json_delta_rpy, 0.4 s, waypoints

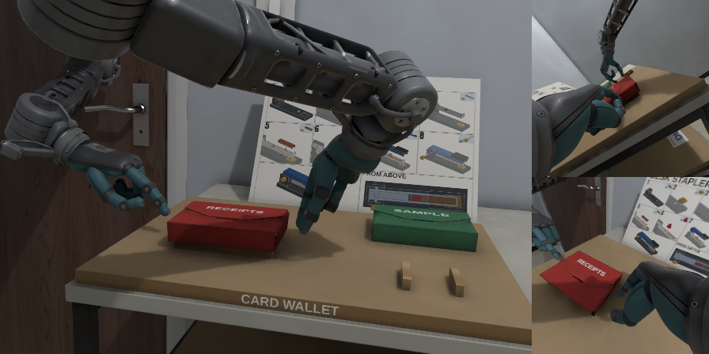R 388 -143 67, -38 -14 -91, -8 99 -12, 16, tips 15 26 124, 15 68 125, 6 44 75, -10 41 66. L 127 -73 33, 38 -7 -92, -91 14 -39, 0, tips 32 -78 95, 29 -110 121, 5 -40 63, -10 -38 59. Base. Camera 362 -854 276, -4 98 -21, 100 5 4

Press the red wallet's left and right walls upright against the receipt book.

{"right": {"position": {"x": -0.5, "y": 0.0, "z": 26.9}, "rotation": {"roll": -1.8, "pitch": -3.1, "yaw": 0.8}, "grip": 0.61, "thumb": {"thumb_x": 0.0, "thumb_y": -33.8, "thumb_z": 0.3}, "index": {"index_x": 0.0, "index_y": 33.8, "index_z": -0.9}, "middle": {"middle_x": -0.4, "middle_y": -0.4, "middle_z": -0.8}, "ring": {"ring_x": 0.0, "ring_y": 0.0, "ring_z": 0.1}}, "left": {"position": {"x": -6.5, "y": 1.0, "z": 27.5}, "rotation": {"roll": 0.5, "pitch": 2.0, "yaw": 0.0}, "thumb": {"thumb_x": 0.6, "thumb_y": 0.4, "thumb_z": 0.1}, "index": {"index_x": -0.8, "index_y": -0.8, "index_z": -0.2}, "middle": {"middle_x": 0.0, "middle_y": 0.0, "middle_z": -0.1}, "ring": {"ring_x": -0.1, "ring_y": -0.1, "ring_z": -0.1}}, "base": {"forward": -0.1, "left": 0.0, "turn_left": 0.0}}
